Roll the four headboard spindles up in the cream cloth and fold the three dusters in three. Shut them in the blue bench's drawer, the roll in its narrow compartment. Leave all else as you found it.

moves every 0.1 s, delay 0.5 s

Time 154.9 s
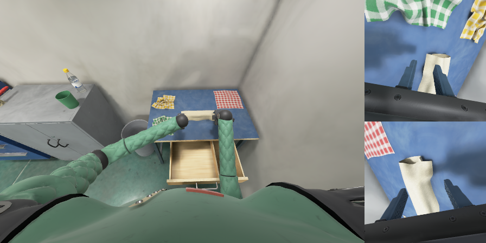C554 R562693399497584555499555416073e558684248 L494695392498583555500445583034e386655300

hold
R501498498
R501498498500500500500 L502497498500500501500
hold
hold
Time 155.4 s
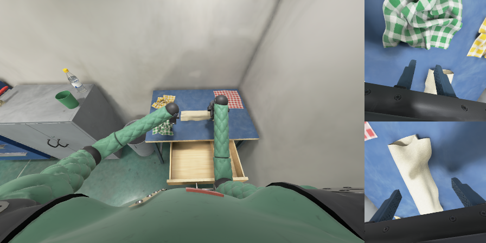C554 R551689406487595528497528404100e552680271 L480691391499596529500471596037e378649302

hold
R501499500
R502499500
L501499499
R502499499
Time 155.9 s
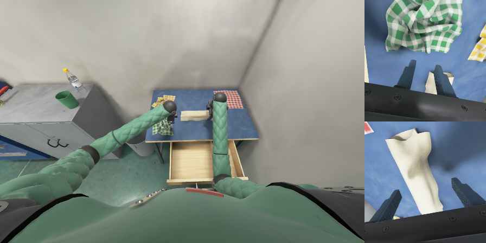C554 R550688406486596525497525403100e552679274 L478690391499596526500474596037e377648303

hold
hold
hold
R489503509496499503503
R478507518491498506505
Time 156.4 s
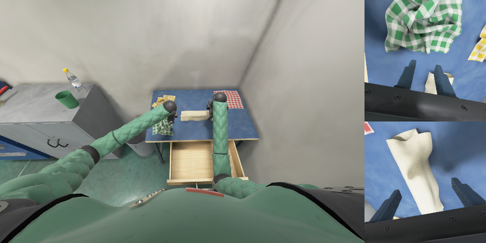C554 R550688407486596525497525403100e552679274 L478691391499596526500474596037e377648303

R474508521490498508500
R477509517490498508503
R482509511490498507500e488487531
R487509505491498507500e490488525
R492510501494498505500e495492516
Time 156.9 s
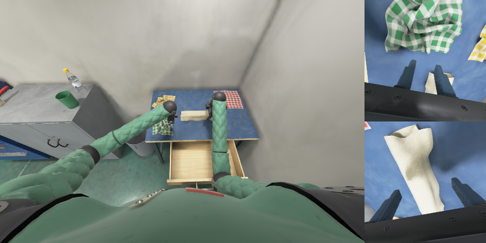C554 R547690410483596521497521402105e551679276 L478691392499596526500474596037e377648303

R496511499497499502500
R497514498499500501500
R498515499499500501500
R498516499499500501500
R499517499499499501500
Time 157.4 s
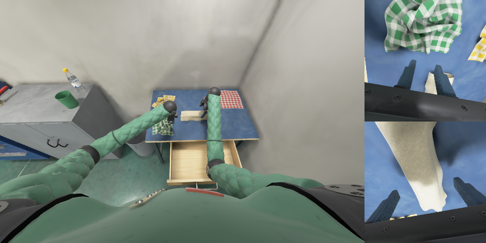C554 R537696416469595503500503400108e545673291 L478691391499596526500474596037e378648302

R499518498499499502500
R500517499
R500510498
R501503499
hold
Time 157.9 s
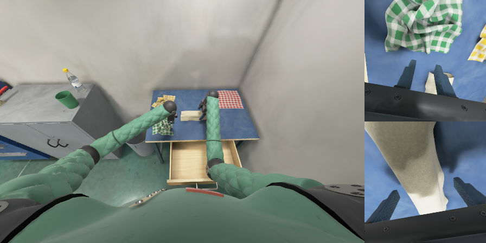C554 R535704416467595500500500400108e545672292 L478691391499596526500474596037e378648302

hold
hold
hold
hold
R500498498
hold
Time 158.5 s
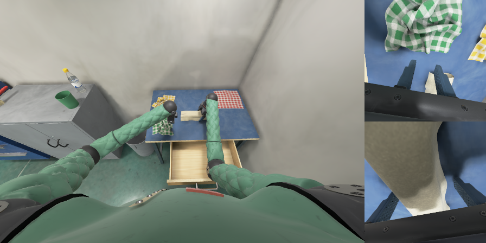C554 R535710416466594499501499400108e546673291 L478691391499596526500474596037e378648302

hold
hold
R501498499500500500495
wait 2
R501499499500500500495
hold
R500499499500500500495
hold
R501499499500500500497
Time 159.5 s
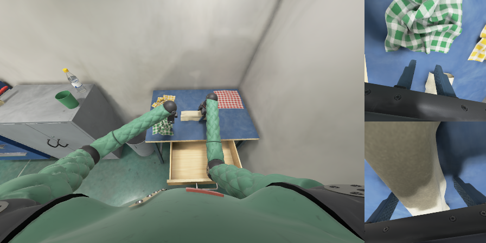C554 R535710416466594499501499400104e545673291 L478691391499596526500474596037e378648302

R501498499500500500495
R501498499500500501495
R501499499500500501495
R501499499500500500495
R500499499500500500495
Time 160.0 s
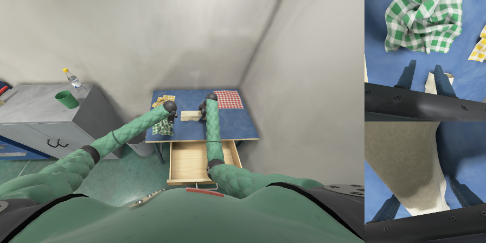C554 R535710416466594498501499400094e545673291 L478691391499596526500474596037e377648302

R500499499500500500494
hold
R501498499
R501498499500500500495e497497506
R501499499
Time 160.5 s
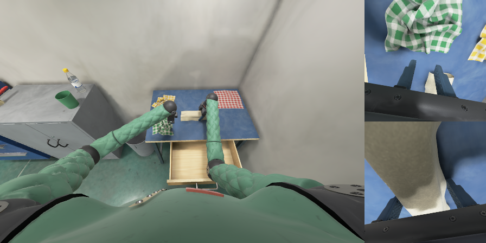C554 R535710416466594498501499400082e546673291 L478691391499596526500474596037e377648302

R500499499500500500495
hold
R501499499500500500495
hold
R501499499500500500497
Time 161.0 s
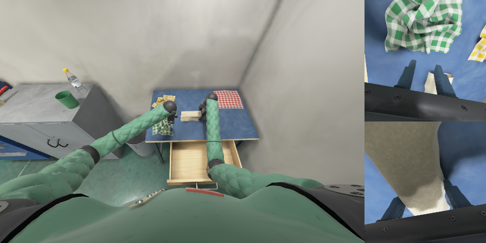C554 R535710416466594498501499400071e545673291 L478691391499596526500474596037e377648302

hold
R500499499500500500495
hold
R500499499500500500495
hold
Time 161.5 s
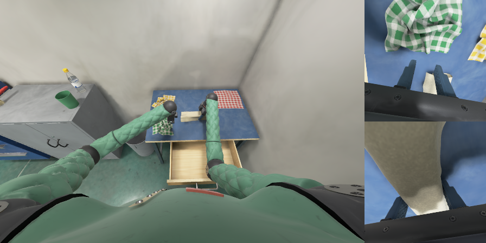C554 R535710416466594498501499400061e545672291 L478691391499596526500474596037e378648302

R501499499500500500495
hold
hold
hold
R501500499500500500495
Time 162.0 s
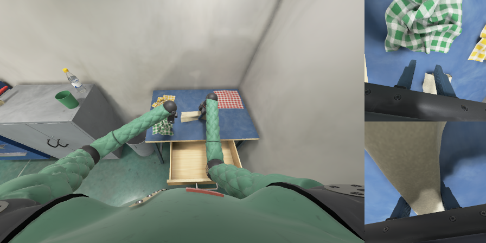C554 R535710416466594498501499400048e545672291 L478691391499596526500474596037e378648302

hold
hold
hold
hold
hold
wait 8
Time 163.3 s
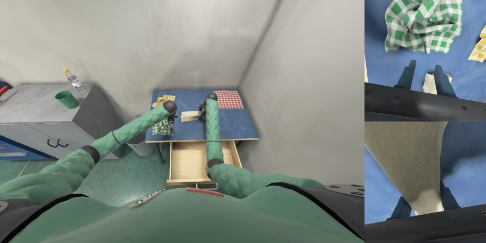C554 R535710416466594498501499400047e545672291 L478691391499596526500474596037e378648303

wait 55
Re513499505
Re528500505
Re537500505
R501500499500500501500e539498506
Re539496507
Re539494509
Re539493510
Re538491511
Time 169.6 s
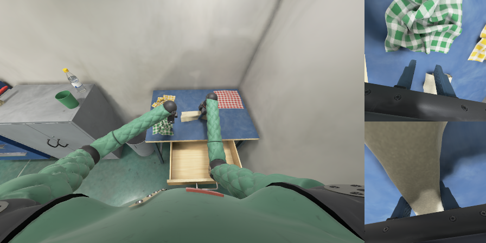C554 R535710416467594499501499400047e550673291 L479691391499596526500474596037e378648303

Re536489512
Re536487513
Re535486514
Re534484515
Re533483516
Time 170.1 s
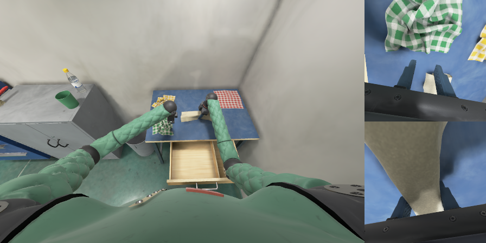C554 R534710416466594499501499400047e571672292 L478691391499596526500474596037e377648303

Re531481516
Re530480517
Re527479518
Re526478519
Re524476519
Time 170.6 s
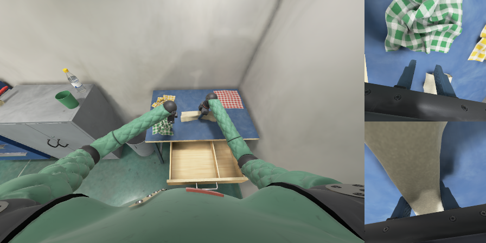C554 R534710416466594499501499400047e591666296 L478691391499596526500474596037e377648303

R501498498e517481516
R501494498
R500490498
R499486498
R499483498
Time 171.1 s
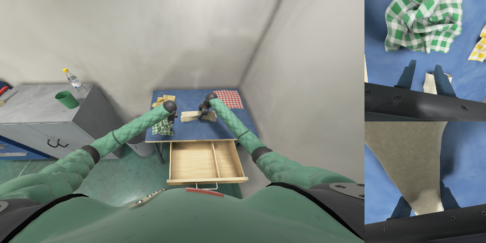C554 R534710416466594499501499400047e608656302 L478691391499596526500474596037e377648303

R500484497
R504482492500504500500
R510478484498510500495
R516477476499513500500
R520476469500514500500
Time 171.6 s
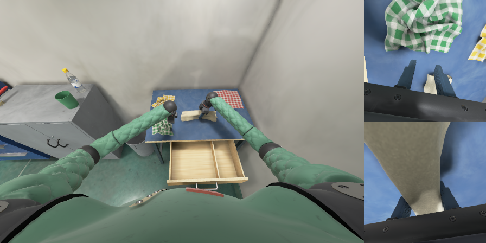C554 R534708415466594498501499400047e614651305 L478691391499596526500474596037e377648302

R521482467499515500500
R520489469499516500500
R518495471499516499500e520498475
R518496471499516499500e522495476
R520495470498516500500
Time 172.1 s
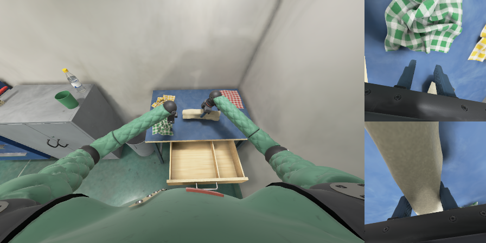C555 R538697409466594503489499401045e621651298 L478691391499596526500474596037e377648302

R519496470498516500500
R500498500500500500500
hold
R499497499500500500505
hold
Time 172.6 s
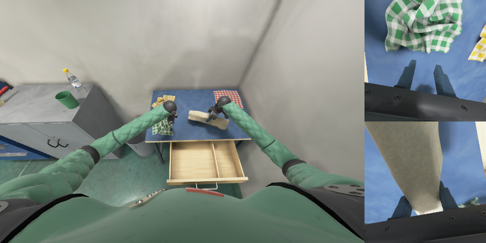C554 R549692394469594512460498408045e635650281 L478691391499596526500474596037e377648303

hold
hold
hold
hold
hold
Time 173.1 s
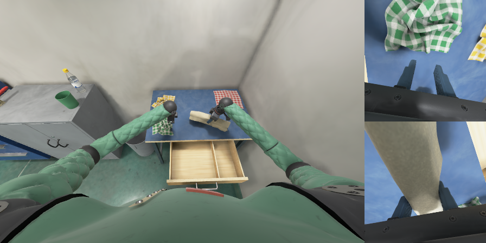C554 R550692392469594512458498409045e637650280 L478691391499596526500474596037e377648303

Re492506501
Re482515496
Re473522492
Re468525491
Re467524492
Re466524492
Re465522493
Re463521494
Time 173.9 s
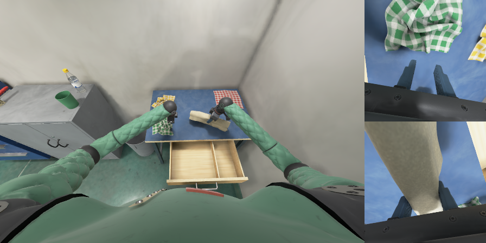C554 R550692392469594512458498409044e633652279 L478691391499596526500474596037e377648302

Re462519495
Re463517496
hold
Re489504503
hold
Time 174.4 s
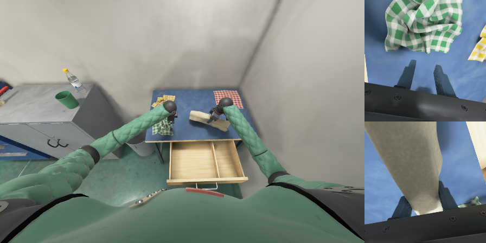C554 R550692392469594512458498409044e618665272 L478691391499596526500474596037e377648303

R500498499
hold
hold
hold
R499497499500500500505
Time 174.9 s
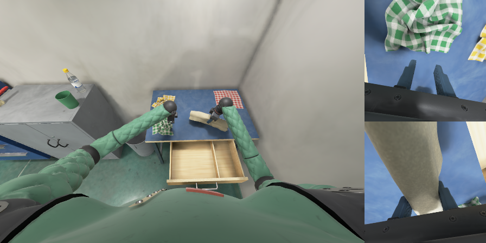C554 R550692392469594512458498409044e605672269 L478691391499596526500474596037e377648303

hold
R501498497500502500500
R509498486500508500500
R516497474500513500500
R520496468499516499500
R520496467499518499500
R519498467499518499500e494506465
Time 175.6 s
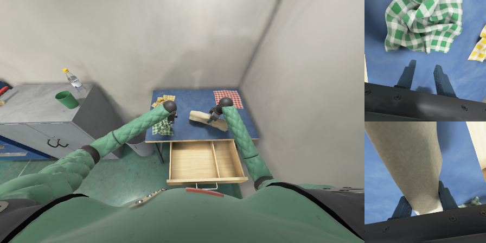C554 R550692392469594512458498409044e604672269 L478691391499596526500474596037e377648303

R518499467499517500500e492506465
R517499467499517500500e493505465
R517499466498517499500e493504465
R517499463497517498500e492502466
R517501460496516497500e492501466
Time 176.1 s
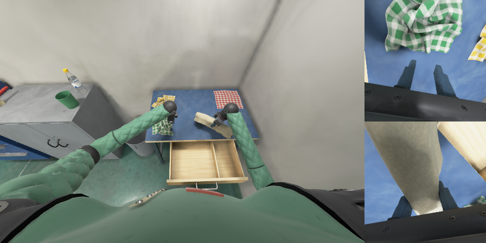C554 R558691380473595518438497422044e606674253 L478691391499596526500474596037e377648303

R518504457495516497500
R518506456495516497500
R517508456495516497500
R516510456495516497500
R514511458495516497500
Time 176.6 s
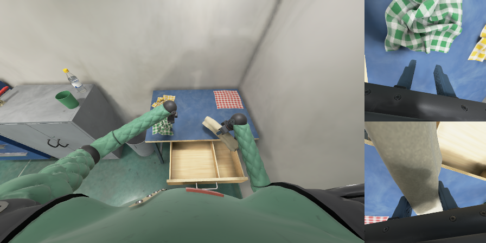C554 R568692363481596522416496445044e602677232 L478691392499596526500474596037e377648303

R512512462495515497500e482498470
R509512467494516498500
R506512473495515498500
R503515478494509498500
R501516483493503498500
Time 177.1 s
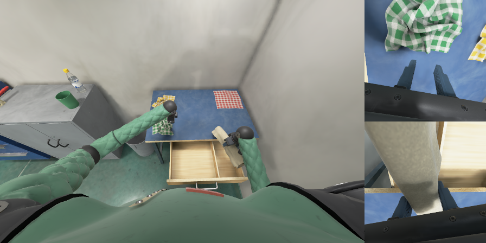C554 R577696340492598518404497473044e598675209 L478691392499596526500474596037e377648304

R501518486493500499500
R500517489494500500500
R499510493496500500500
hold
R499498499
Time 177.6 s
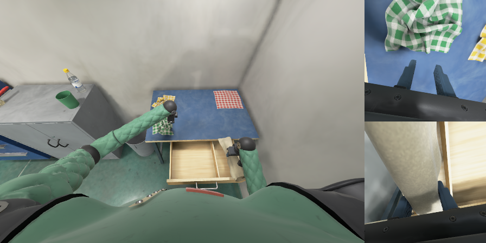C554 R582704324499600509400499498044e589674195 L478691392499596526500474596037e377648304

hold
hold
hold
R499498500
R498498500
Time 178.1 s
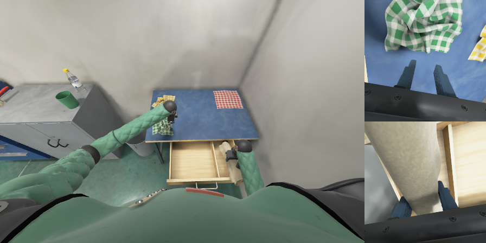C554 R582711320500600500400500499044e589673194 L478691392499596526500474596037e377648304

hold
R499498499
hold
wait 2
R498507499500500500505
R496516499
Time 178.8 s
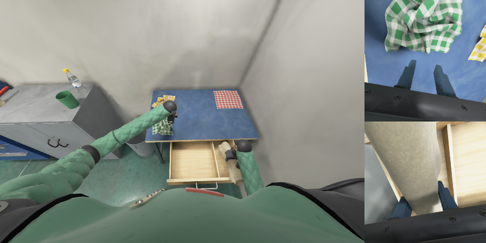C554 R581711320500600500400500499044e589673195 L478691392499596526500474596037e377648304

R496520499
R497518500
R498515500
R498514501
R498513507501500500500
R499512513502500500500
R500510518503500500500
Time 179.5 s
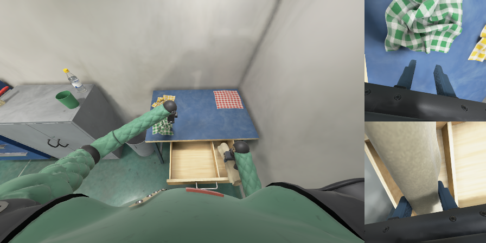C554 R580718320500600500400500499044e587673194 L478691392499596526500474596037e377648304

R500509521503500500505
R499507520504500500500
R499508518504500500500
R499507517505500500505
R500506517505500500500
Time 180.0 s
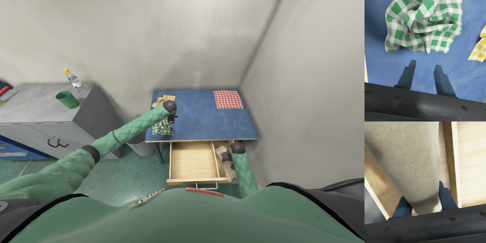C554 R579726323500600501400500499044e586675197 L478691392499596526500474596037e377648304

R500507514504500500500
R499508512505500500505
R499509509506500500500e492502503
R499510507507500501500
R499511506508500501505
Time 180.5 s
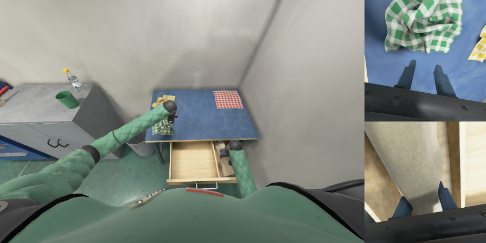C554 R579731334500600508400500498043e585677203 L478691392499596526500474596037e377648304

R500515505508500500500
R499517504507500500500
R499515504507500500505
R501516501506500500500
R501520499504500500500
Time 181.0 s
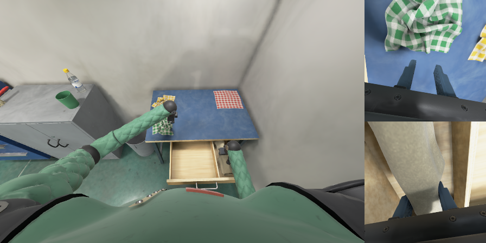C554 R579736341499598519400499498043e583678204 L478691392499596526500474596037e377648304

R501523499502500499500
R501524498501500498500
hold
R501525497
hold
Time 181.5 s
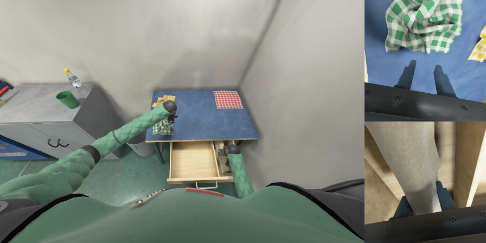C554 R579740344498595532400498498041e582677201 L478691393499596526500474596037e378649305

hold
hold
hold
hold
R504524496498501495505
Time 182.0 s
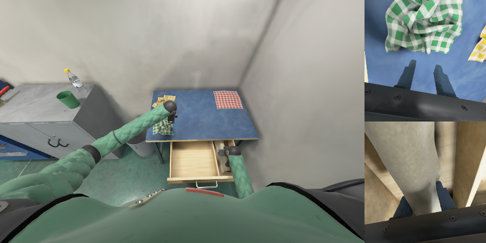C554 R580740346496593536400497498041e583677201 L479691394499596526500474596037e379649306

hold
R504524496498500495505
R505524496498500495505
hold
hold
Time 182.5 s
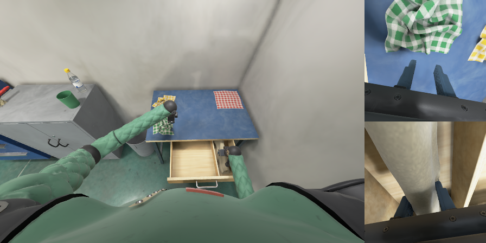C554 R579740346494593536400495498039e583677201 L479691394499596526500474596037e379649306

hold
R505524495
hold
R505524495497500494505
hold
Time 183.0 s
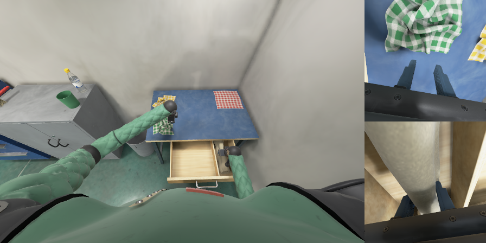C554 R579740346494593536400494498038e583677201 L479691394499596526500474596037e379649306

hold
hold
hold
R505518496
R505511496
R504505497
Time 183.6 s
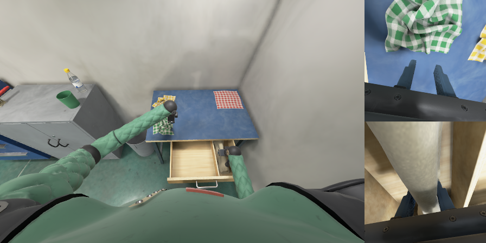C554 R579740346494593536400495498038e583677201 L479691394499596526500474596037e379649306

R503500497
R501499498500500498505
R501500498500500499505
R500500498500500499505
R500503496499500499505
R500501498499500499505
R500501499500500500505
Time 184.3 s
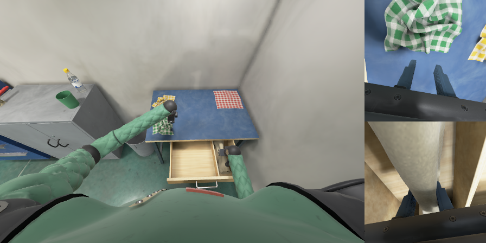C554 R579739344497594534400498498035e582676200 L478691393499596526500474596037e378648305

R500501499500500501505
R500501499500500501505
R500502499500500500500
hold
hold
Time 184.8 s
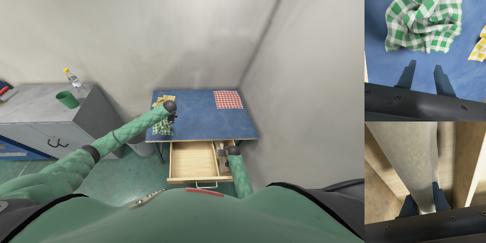C554 R579739344499594534400500498027e582676199 L478691392499596526500474596037e378648304

hold
hold
hold
hold
hold
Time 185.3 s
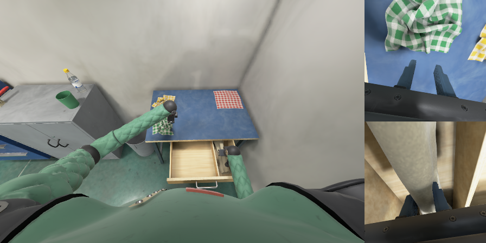C554 R579739344499594535400500499027e581676199 L478691392499596526500474596037e377648304

hold
hold
hold
hold
hold
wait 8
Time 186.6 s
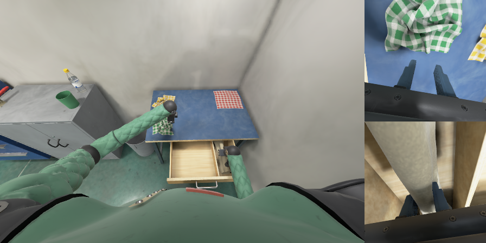C554 R579739344499594535400500499027e581676199 L478691392499596526500474596037e377648304

hold
R500502499500500500510
R500502499500500500503
R500502498500500501512
hold
R500501499499500500516
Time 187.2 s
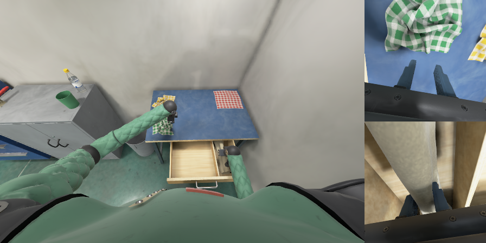C554 R579739344499594535400500499027e581676199 L478691392499596526500474596037e377648304

hold
hold
hold
R501501498500500500508
hold
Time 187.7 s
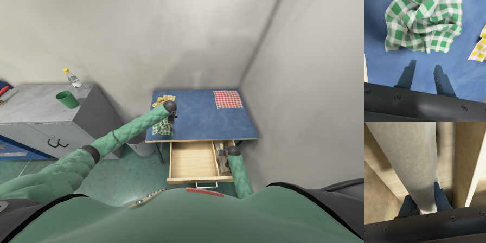C554 R579739344498594535400499499030e581676199 L478691392499596526500474596037e378648304

R500501499500500499508
R500501499
R500499499500500500509
hold
R500499499500500500508
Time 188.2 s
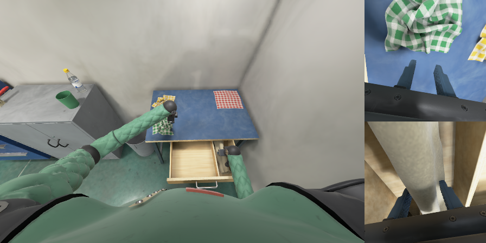C554 R579739344498594534400498499055e582676199 L478691392499596526500474596037e377648304

hold
hold
hold
hold
hold
